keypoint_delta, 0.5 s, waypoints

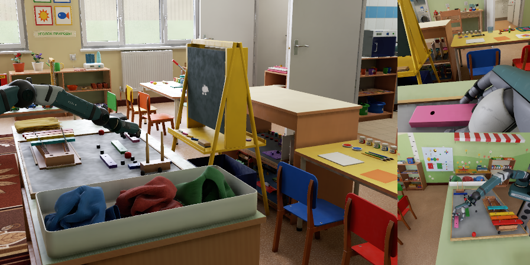R -311 508 1922, -8 68 73, 99 0 11, 26, tips 15 18 124, 15 76 125, 6 43 74. Base. Camera 534, 0 25 97, 100 0 0

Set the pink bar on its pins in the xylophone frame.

R499500501511501500491501498t500507500i500492500m499500500 B500500500
